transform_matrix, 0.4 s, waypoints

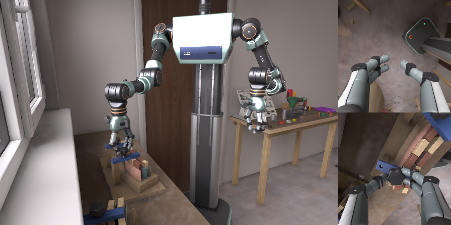R 605 -189 965, -2 2 -100, -99 14 2, 28, tips 0 -23 145, 12 22 146, -12 23 147. L 305 299 1017, 0 -1 -100, -75 -66 1, 23, tips 0 21 145, 12 -19 146, -12 -19 146. Base. Camera 1266 290 1320, -90 -37 -25, -38 93 -1
right matrix: -0.142 -0.990 -0.019 0.605 -0.990 0.142 0.017 -0.189 -0.014 0.022 -1.000 0.965; gripper: 0.028; thumb: 0.000 -0.023 0.145; index: 0.012 0.022 0.146; middle: -0.012 0.023 0.147
left matrix: 0.662 -0.750 -0.003 0.305 -0.750 -0.662 -0.005 0.299 0.002 0.006 -1.000 1.017; gripper: 0.023; thumb: 0.000 0.021 0.145; index: 0.012 -0.019 0.146; middle: -0.012 -0.019 0.146
base: 0.000 0.000 0.000

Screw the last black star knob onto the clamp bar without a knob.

right matrix: -0.143 -0.990 -0.019 0.604 -0.990 0.143 0.017 -0.189 -0.014 0.021 -1.000 0.960; gripper: 0.012; thumb: 0.000 0.000 0.135; index: 0.012 0.004 0.140; middle: -0.012 0.002 0.139
left matrix: 0.662 -0.750 -0.004 0.305 -0.750 -0.662 -0.005 0.299 0.002 0.007 -1.000 1.017; gripper: 0.024; thumb: 0.000 0.022 0.145
